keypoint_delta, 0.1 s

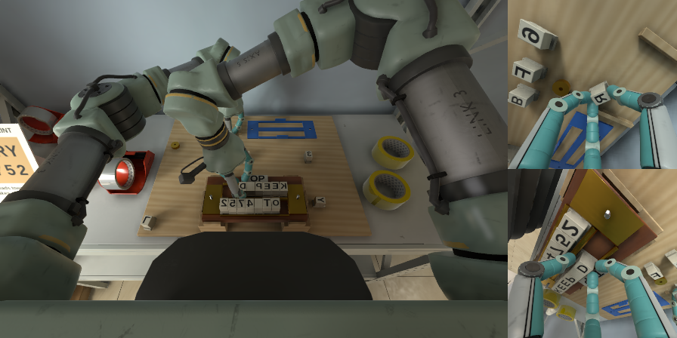R -34 428 270, 26 97 -2, -15 6 99, 26, tips 0 -37 147, 11 7 146, -11 7 146. L -76 490 511, 0 100 -1, -86 0 52, 19, tips 0 33 146, 8 -5 147, -9 -4 147. Base. Head 0 54. Camera 1423, 0 81 58, 100 0 0

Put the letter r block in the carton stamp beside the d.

R508471504488502496502501488t500499500i500500500m500500500 L500499500512500492487500507t500491498i496506497m503505498 B500500500
